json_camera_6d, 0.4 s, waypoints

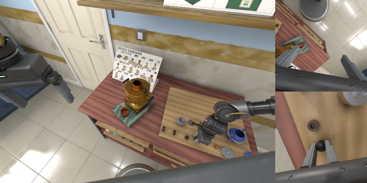R 363 290 670, 0 64 77, 32 -72 61, 22. L -242 24 288, 0 64 77, -99 10 -9, 110. Camera 1537, 0 -64 -77
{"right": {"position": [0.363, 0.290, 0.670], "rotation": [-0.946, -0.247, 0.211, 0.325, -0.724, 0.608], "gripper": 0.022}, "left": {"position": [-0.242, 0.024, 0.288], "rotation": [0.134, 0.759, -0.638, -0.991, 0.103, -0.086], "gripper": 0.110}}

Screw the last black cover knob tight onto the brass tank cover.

{"right": {"position": [0.324, 0.162, 0.621], "rotation": [-0.958, -0.215, 0.189, 0.287, -0.732, 0.618], "gripper": 0.013}, "left": {"position": [-0.243, 0.024, 0.288], "rotation": [0.134, 0.759, -0.638, -0.991, 0.103, -0.086], "gripper": 0.110}}
